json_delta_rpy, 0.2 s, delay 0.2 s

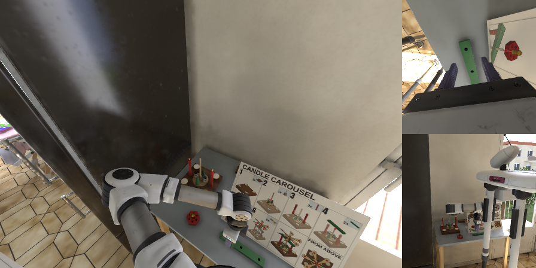R 506 -14 822, -1 0 -100, 97 -24 -1, 56. Base. Camera 253 29 1490, 77 27 -58, 33 -94 0

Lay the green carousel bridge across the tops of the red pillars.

{"arm": {"position": {"x": -2.3, "y": -10.7, "z": -8.8}}}
